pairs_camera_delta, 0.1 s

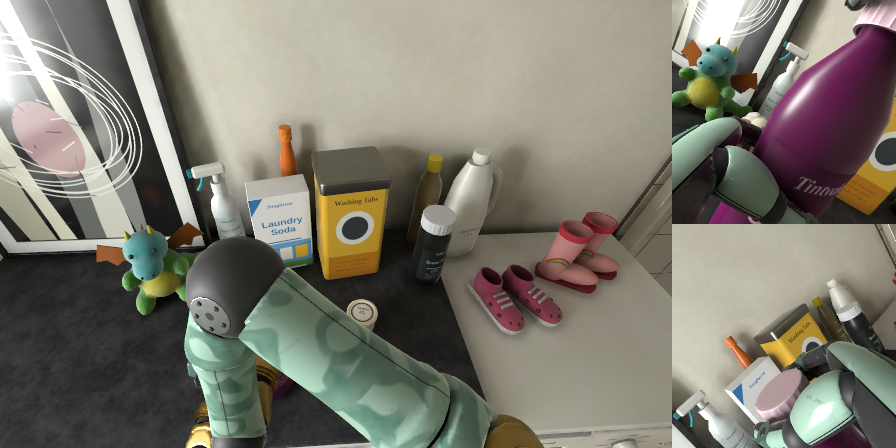R -133 103 517, -61 -41 67, 79 -41 46, 37, tips 13 15 104, 17 66 105, 4 63 105. L -126 218 604, 70 -25 67, 69 48 -54, 81, tips 13 12 103, 17 -88 104, 3 -90 105. Camera 717, 0 -75 -67

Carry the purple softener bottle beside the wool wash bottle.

R: position x=+0 y=+0 z=+0 grip=-6 thumb thumb_x=+0 thumb_y=+4 thumb_z=+0 index index_x=+1 index_y=-5 index_z=+0 middle middle_x=+0 middle_y=+1 middle_z=+0 | L: position x=+0 y=+0 z=+0 thumb thumb_x=+0 thumb_y=-1 thumb_z=+0 index index_x=+0 index_y=-1 index_z=+0 middle middle_x=+0 middle_y=+0 middle_z=+0
